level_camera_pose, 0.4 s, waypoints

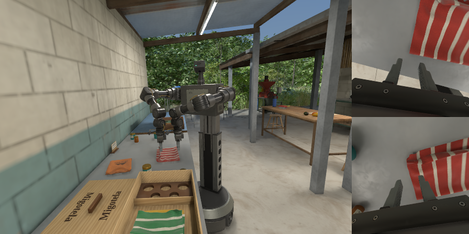R -142 490 1234, 0 100 1, -7 -1 100, 37. L -7 489 1242, 0 100 0, -8 0 100, 37. Base. Camera 602, -1 19 98, 100 5 0
R464622558500600501493499600037 L498622561500600500492500600037 B500500500

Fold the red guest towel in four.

R465647557500600504492496600037 L498647560500600503492496600037
